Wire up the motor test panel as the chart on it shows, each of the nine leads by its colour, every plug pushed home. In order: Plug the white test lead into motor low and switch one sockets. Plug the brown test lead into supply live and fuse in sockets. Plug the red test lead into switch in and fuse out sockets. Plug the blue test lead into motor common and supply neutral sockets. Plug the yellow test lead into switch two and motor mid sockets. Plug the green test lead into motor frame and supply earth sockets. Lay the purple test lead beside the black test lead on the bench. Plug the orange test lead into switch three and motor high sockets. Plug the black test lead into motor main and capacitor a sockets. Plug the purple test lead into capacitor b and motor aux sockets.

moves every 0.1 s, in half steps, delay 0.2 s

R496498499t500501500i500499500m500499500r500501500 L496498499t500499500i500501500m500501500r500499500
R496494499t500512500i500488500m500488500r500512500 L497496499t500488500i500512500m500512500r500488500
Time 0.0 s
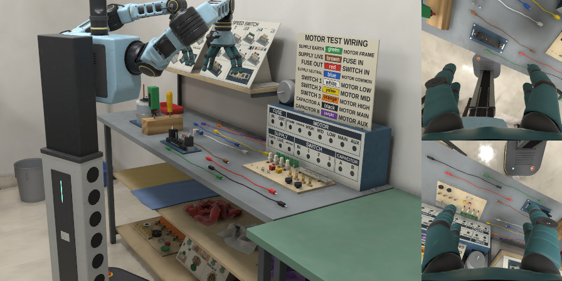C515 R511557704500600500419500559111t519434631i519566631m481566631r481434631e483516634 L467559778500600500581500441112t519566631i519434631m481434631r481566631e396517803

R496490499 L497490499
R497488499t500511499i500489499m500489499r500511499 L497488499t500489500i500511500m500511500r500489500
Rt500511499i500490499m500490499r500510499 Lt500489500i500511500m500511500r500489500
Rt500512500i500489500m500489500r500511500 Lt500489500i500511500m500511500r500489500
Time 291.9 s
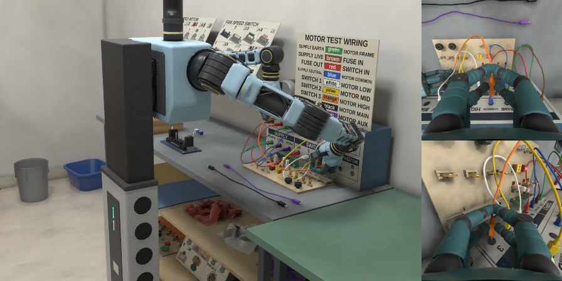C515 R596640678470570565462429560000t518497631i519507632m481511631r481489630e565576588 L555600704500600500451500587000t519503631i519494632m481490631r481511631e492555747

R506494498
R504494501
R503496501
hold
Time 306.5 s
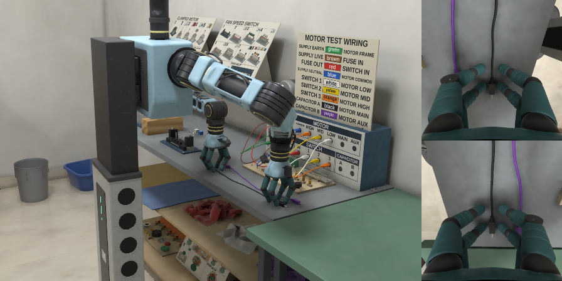C515 R554651628500600500585500552019t518482631i519518631m481518631r481482631e537560563 L505651707500600500414500448020t519518631i519482631m481482631r481518631e461584768

hold
R498504501t500505500i500495500m500495500r500505500 L498504501t500495500i500505500m500505500r500495500
R498506501 L497504503
L497506503t500495500i500505500m500505500
R497506499t500505500i500495500m500495500r500505500 Lt500495500i500505500m500505500r500495500
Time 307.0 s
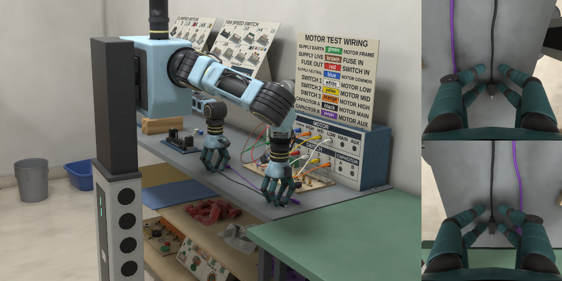C515 R554651628500600500585500552018t518483631i519517631m481518631r481482631e537560563 L505651707500600500414500448018t519517631i519483631m481482631r481517631e461584768

Rt500505500i500495500m500495500r500505500 Lt500495500i500505500m500505500r500495500
Rt500505500i500495500m500495500r500505500 Lt500495500i500505500m500505500r500495500
Rt500505500i500495500m500499500r500503500 Lt500495500i500505500m500501500r500499500
Rt500505500i500495500r500501500 L498506501t500495500i500505500r500500499
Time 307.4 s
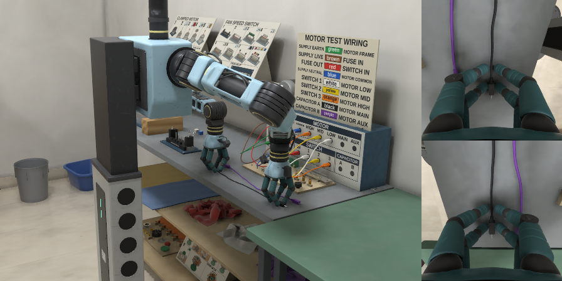C515 R554651628500600500585500552006t518489631i519511631m481513631r481487631e537560563 L505651707500600500414500448006t519510631i519488631m481486631r481513631e461584768

Rt500501500i500499500m500497499r500503499 Lt500496498i500506497m500508497r500492497
Rt500510495i500484492m500481492r500518492 Lt500486493i500521489m500524489r500476489
Rt500520488i500471481m500468482r500532482 Lt500478486i500533477m500536478r500464478
Rt500525483i500463472m500461473r500539473 Lt500476483i500536472m500539473r500462473
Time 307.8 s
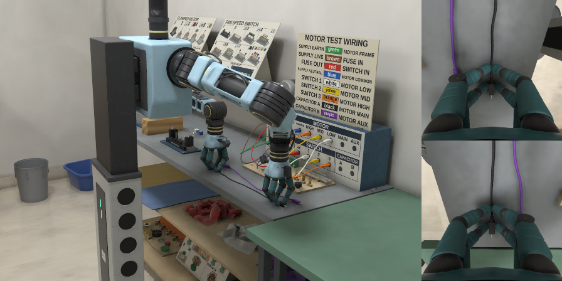C515 R554651628500600500585500552000t518493631i519508631m481513631r481487632e537560563 L505651707500600500414500448000t519506631i519492631m481487631r481512631e461584768

Ri500465473 Lt500477484
Rt500523485 Li500535473
hold
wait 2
R497504499
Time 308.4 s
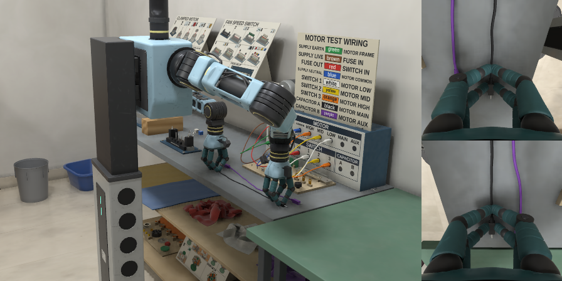C515 R554651628500600500585500552000t518495629i519505630m481511631r481489631e537560563 L505651707500600500414501448000t519504629i519494630m481488631r481509630e461584768

R497498499 L496498499
R497492499 L497490499e505492502
R496480501 L497478499e508488504
R495466504 L499466498500500500500
R495456504 L499458496
R495454504 L499456496
R497468503 L501468496
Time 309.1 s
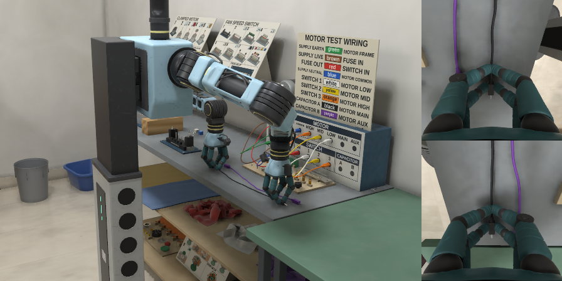C515 R554649628500600500585500552000t518495629i519505630m481511631r481489631e537559562 L505648707500600500414500448000t519504629i519494630m481488631r481509630e462582769

R496482501 L499482498
R498494501
hold
L498500501
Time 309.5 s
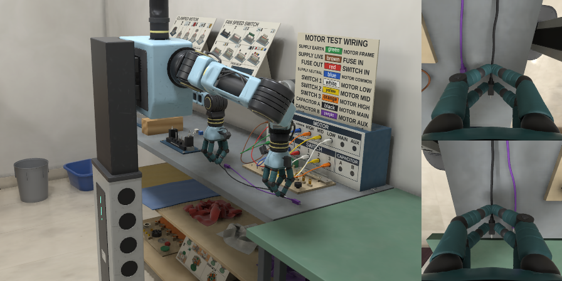C515 R553643629500600500585500552000t518495629i519505630m481511631r481489631e536557561 L506643706500600500414500448000t519504629i519494630m481488631r481509630e463581769

hold
R496488501 L499488498
R495466504 L501468496
R497440510500496500500 L504440492
R501420515500492500500 L505420492500502500500
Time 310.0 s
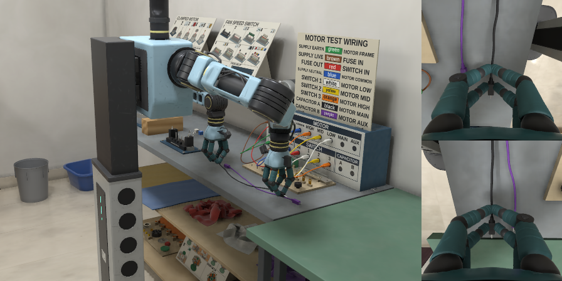C515 R553642629500600500585500552000t518495629i519505630m481511631r481489631e536557561 L506642706500600500414500448000t519504629i519494630m481488631r481509630e463581769

R513420525503478501500 L513414489500508500500
R534436535504458501500 L521426488500516500500
R552462543505440502500e533498533 L537442485501528502500
R564486549505430502500e541504543 L557454481501544502500
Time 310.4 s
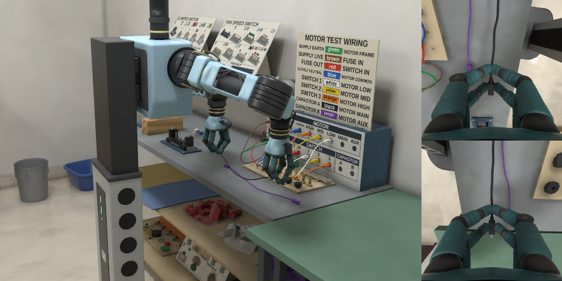C515 R554631631500600501583500556000t518495629i519505630m481511631r481489631e535554560 L507631705500600500414500449000t519504629i519494630m481488631r481509630e466578769

R566498548506428500500e544502550 L577458477500560500500
R563504545506434500500e538506546 L595454470500576500500
R557504541508438497500 L607448466499588498500
R554504538508442497500 L615444465499594498500
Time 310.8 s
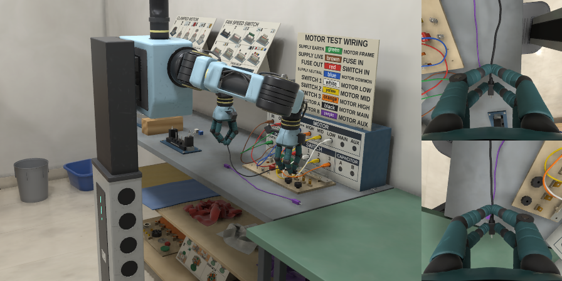C515 R563627638498600503558499581000t518495629i519505630m481511631r481489631e541554566 L515622702499600500405499469000t519504629i519494630m481488631r481509630e475574766

R552504537508442497500 L617444464499598498500
R552504537508442497500 L619444464499598498500
R552504539508442497500 L617444464499596498500
R554506538508440497500 L615446465499594498500e563440416
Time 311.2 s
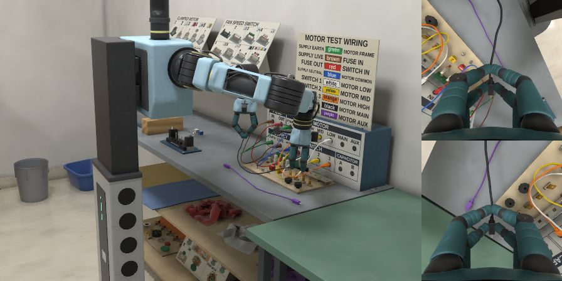C515 R573628645496600506527495596000t518495629i519505630m481511631r481489631e546556573 L534614696499600500402499520000t519504629i519494630m481488631r481509630e489567757

R557506541507436495500 L604450469499586496500
R566506546509430495500 L590458474499574496500
R570510551511428494500 L567466480499558496500
R572518553511432494500 L547478487499540496500
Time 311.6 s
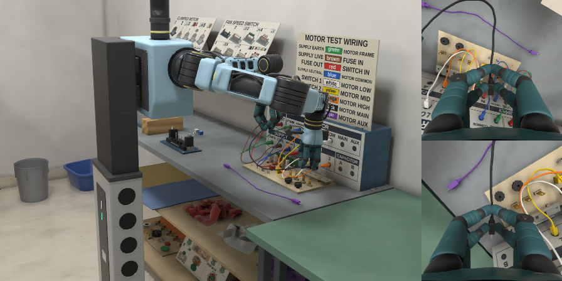C515 R582629651494599509493491599000t518495629i519505630m481511631r481489631e550557580 L553605690498600500426499567000t519504629i519494630m481488631r481509630e499558743

R564528549508446493500 L527486492499524498500
R554536542504466494500 L514492497501512497500
R540536534 L504496501501506497500
R528532524501494497500
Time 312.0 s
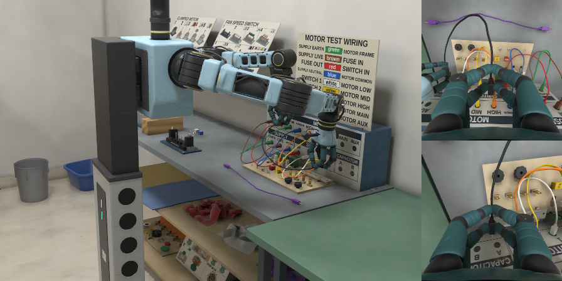C515 R594632659492599512456486589000t518495629i519505630m481511631r481489631e554560592 L563601687499600500447500585000t519504629i519494630m481488631r481509630e503553734

R516522515
hold
hold
hold
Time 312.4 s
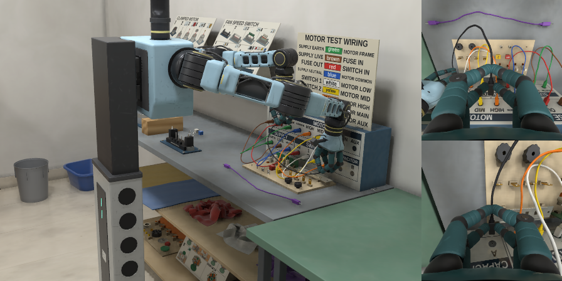C515 R600638664492599512449486585000t518495629i519505630m481511631r481489631e555564602 L564600687500600500450500586000t519504629i519494630m481488631r481509630e503553734

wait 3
L496498501
hold
hold
R505498509499500498500
R514498514
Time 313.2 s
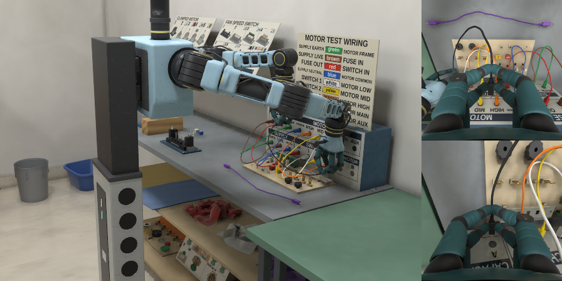C515 R601638664493599512449486585000t518495629i519505630m481511631r481489631e555564602 L564600687500600500449500586000t519504629i519494630m481488631r481509630e503553734

R517498517
R516498514
R512498510
R510498509
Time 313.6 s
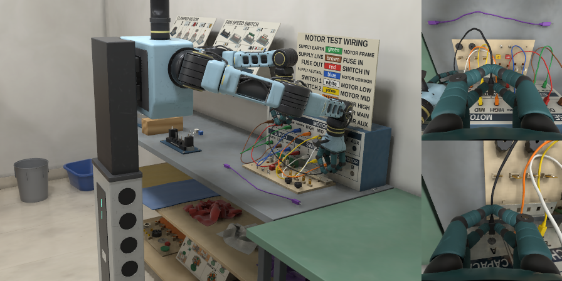C515 R603638666493599512449486585000t518495629i519505630m481511631r481489631e555564605 L564600687500600500449500586000t519504629i519494630m481488631r481509630e503553734

R509498507
R506498506
R503496503
hold
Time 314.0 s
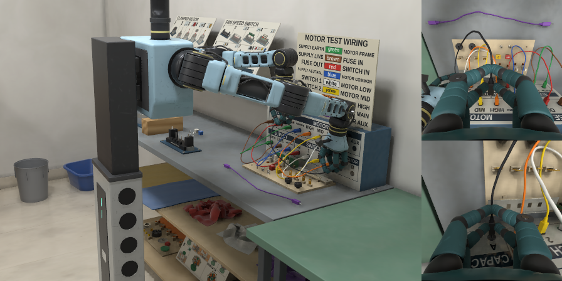C515 R605639668493599512449486585000t518495629i519505630m481511631r481489631e555564609 L564600687500600500449500586000t519504629i519494630m481488631r481509630e503553734

hold
R501498502
hold
hold
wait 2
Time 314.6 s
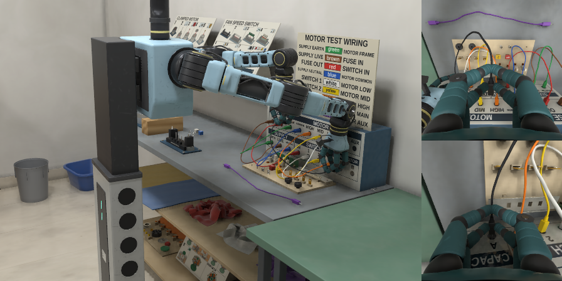C515 R606638668493599512449486585000t518495629i519505630m481511631r481489631e555564610 L564600687500600500449500586000t519504629i519494630m481488631r481509630e503553734

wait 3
R504500505
R510502509
R516502514
R518500515
R517498513
hold
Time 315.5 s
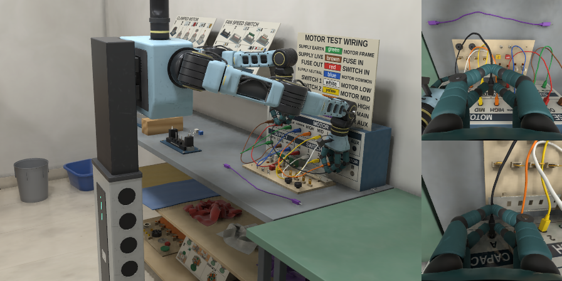C515 R607639668493599512449486585000t518495629i519505630m481511631r481489631e555565613 L564600687500600500449500586000t519504629i519494630m481488631r481509630e503553734

hold
hold
hold
R501498504t500522486i500466474m500463474r500537474
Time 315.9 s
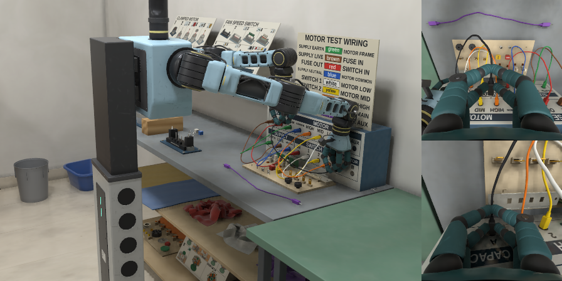C515 R608639669493599512449486585000t518495629i519505630m481511631r481489631e555565616 L563600687500600500450500586000t519504629i519494630m481488631r481509630e503553733

R498498501t500515491i500475483m500471483r500528483
R498498501t500499498i500495496m500491495r500509495
R498496501t500488501i500511501m500505500r500495500
R492488496t500487501i500514501m500508500r500493500e507488489
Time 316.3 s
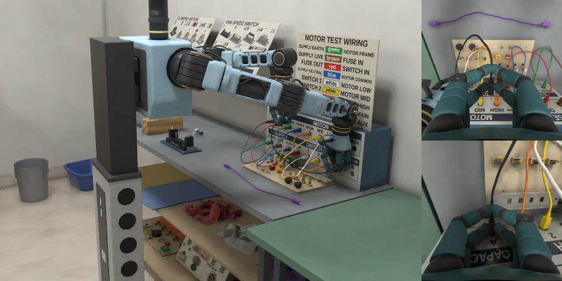C515 R608639669493599512449486585000t518495629i519505630m481511631r481489631e555565615 L564600687500600500449500586000t519504629i519494630m481488631r481509630e503553733

R484478491t500489502i500515502m500508501r500493501
R470462477t500496501i500507501m500505500
R461448463m500501500r500498500
R457434441497500499500i500499500
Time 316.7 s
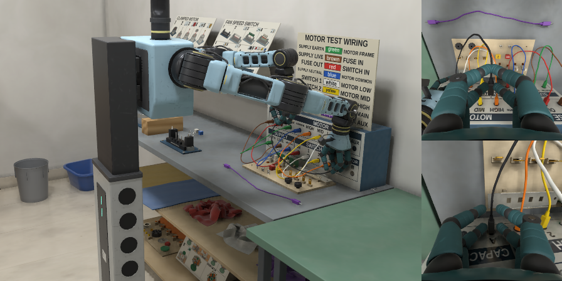C515 R608638669494599512449487585018t518482630i519517631m481517631r481483631e556563612 L564600687500600500449500586000t519504629i519494630m481488631r481509630e503553734

R461424423495500498500r500501500
R466418400493500498500
R471414385490502497500
R475412373490502497500
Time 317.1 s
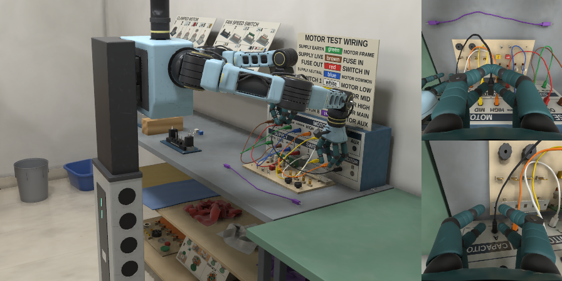C515 R602628661495599511449488585020t518482631i519518631m481518631r481481631e556558597 L564600687500600500449500586000t519504629i519494630m481488631r481509630e503553734

R476410368488502496500
R478412368489500498500
R478416374489500498500
R482428392490500497500
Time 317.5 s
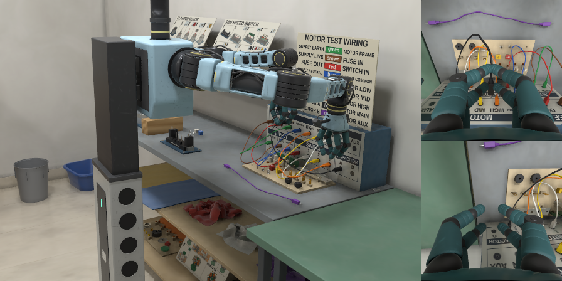C515 R598614641498600507450493586020t518482631i519518631m481518631r481482631e550552579 L564600687500600500449500586000t519504629i519494630m481488631r481509630e503553734

R484442414491500499500
R489462446
hold
R497492491
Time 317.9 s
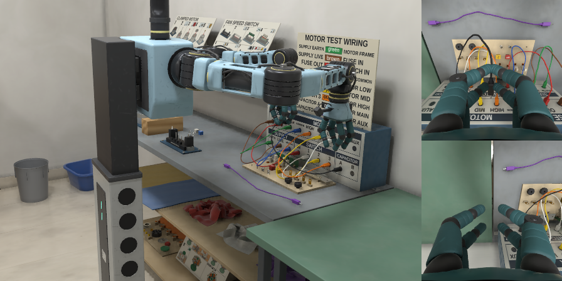C515 R595602622501600502450499586020t518482631i519518631m481518631r481482631e542548566 L564600687500600500449500586000t519504629i519494630m481488631r481509630e503553734

hold
hold
hold
hold
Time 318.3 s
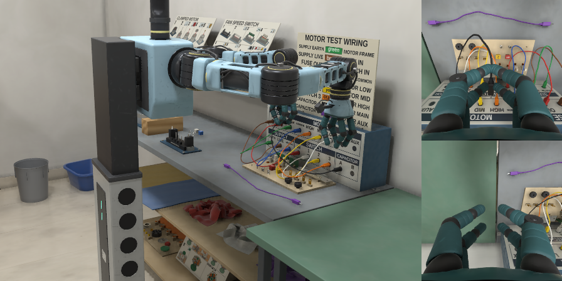C515 R595600619500600500450500586020t518482631i519518631m481518631r481482631e541547564 L564600687500600500449500586000t519504629i519494630m481488631r481509630e503553734

R497498503 L495498504
R497498510 L495498508 B500498498
R498498518 L493498517500498500500 B499496496
R497500527499498498500 L492500524 B498494495
R498500535e518496521 L488500532500496500500 B498492493
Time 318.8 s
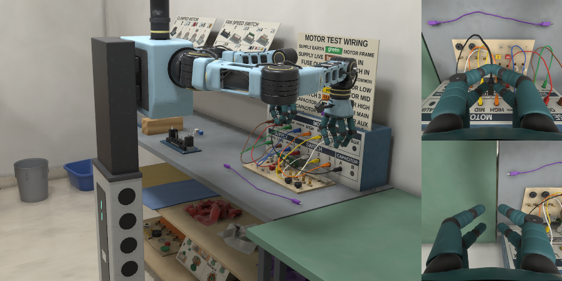C515 R595600619500600500450500586020t518482631i519518631m481518631r481482631e541547564 L564600687500600500450500586000t519504629i519494630m481488631r481509630e503553734

R497498546500496500500e522494526 L485498540500496500500 B498490491
R498498554500494500500 L485498548500494500500 B497489489
R499498562502494499500 L484498555500494500500 B496488488
R497498567502492499500 L481498560500494500500 B496486487
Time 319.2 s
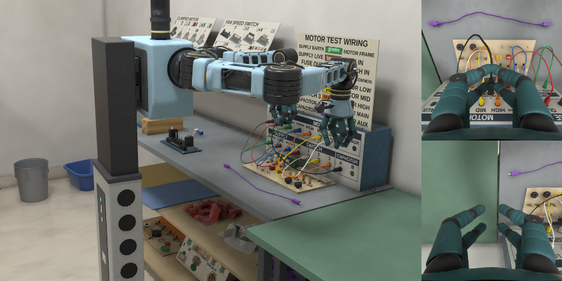C515 R595600618500600500450500587020t518482631i519518631m481518631r481482631e542547562 L564600686500600500450500587000t519504629i519494630m481488631r481509630e504553734

R496496572502492499500 L479498565500494500500 B496485486
R496498576500492500500 L480500569501492502500 B496484485
R497498580500492500500 L479500571501492502500 B496484484
R496498582499492498500 L480500573501492502500e469496556 B496484484
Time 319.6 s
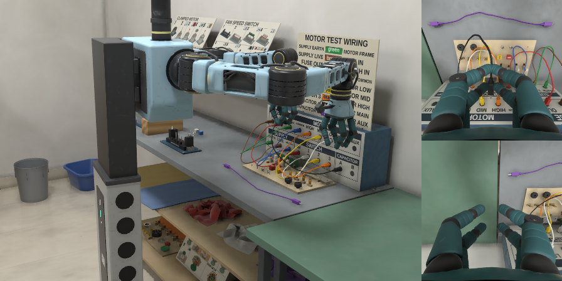C515 R595600617500600500450500587020t518482631i519518631m481518631r481482631e544547559 L564600685501600500450500587000t519504629i519494630m481488631r481509630e505554734

R498498582499494498500 L478498574500492500500e472496553 B496484485
R496498582499492498500 L480498573500492500500 B496484485
R496498578502492499500 L478498570500492500500 B496484485
R497498573502492499500 L481500566 B496485486
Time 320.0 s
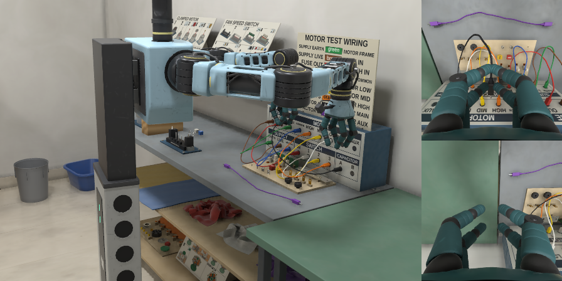C515 R595600617500600499450501587020t518482631i519518631m481518631r481482631e547547557 L564600686500600500450500587000t519504629i519494630m481488631r481509630e506555734

R497498567502494499500 L482500562500494500500 B497487487
R497498563500494500500 L482498557501494502500 B497488488
R498498558e516494545 L485498552501494502500 B497489490
R496498548500496500500 L486498543 B497491492
